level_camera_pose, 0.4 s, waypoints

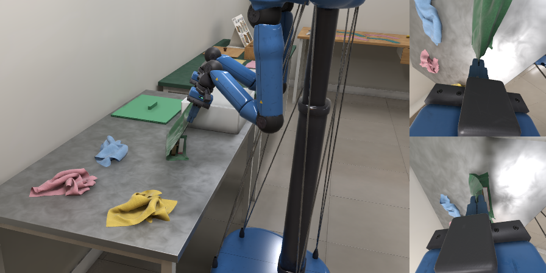R -31 624 1938, -37 93 1, 93 37 -1, 6. L -34 626 1692, -37 93 0, 93 37 -1, 2. Base. Camera 1612, 2 38 92, 100 -4 0
R492656735463593501593537499006 L492656673463593500593537499002 B500500500

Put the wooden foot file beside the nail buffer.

R497654735466594500594534499000 L495655673465594501594535498000
